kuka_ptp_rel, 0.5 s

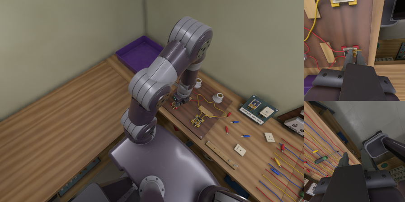R joints 70 19 11 110 0 40 46, 187 -530 172, 0 0 -100, -90 43 0, 40. L joints -1 21 27 118 -2 13 -103, 356 185 57, 0 1 -100, -97 26 0, 14. Torso joints 700. Base. Camera -13 45 743, 34 34 -88, 71 -70 0

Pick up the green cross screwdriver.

R: PTP_REL {A1 -0.16, A2 -0.64, A3 -0.58, A4 -0.21, A5 0.01, A6 1.46, A7 -0.36}
L: PTP_REL {A1 -0.04, A2 -1.70, A3 -0.89, A4 0.80, A5 0.10, A6 1.81, A7 0.18}
